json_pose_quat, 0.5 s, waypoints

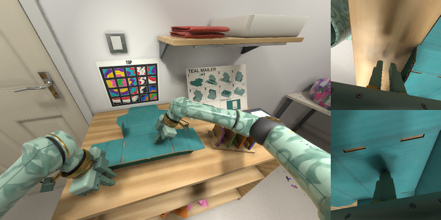R 550 -66 18, 1 50 -86, -100 0 -1, 0. L 424 114 31, 3 -33 -94, 100 -1 4, 15. Base. Head -15 36. Camera 215 -22 445, 78 -21 -59, -26 -97 0
{"right": {"position": [0.550, -0.066, 0.018], "rotation": [0.189, -0.685, 0.680, 0.180], "gripper": 0.000}, "left": {"position": [0.424, 0.114, 0.031], "rotation": [0.131, 0.702, 0.692, -0.106], "gripper": 0.015}, "base": [0.000, 0.000, 0.000], "head": [-0.260, 0.629]}

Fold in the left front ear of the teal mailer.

{"right": {"position": [0.549, -0.066, 0.010], "rotation": [0.180, -0.680, 0.687, 0.183]}, "left": {"position": [0.464, 0.143, 0.024], "rotation": [0.153, 0.697, 0.683, -0.156], "gripper": 0.036}, "head": [-0.248, 0.629]}
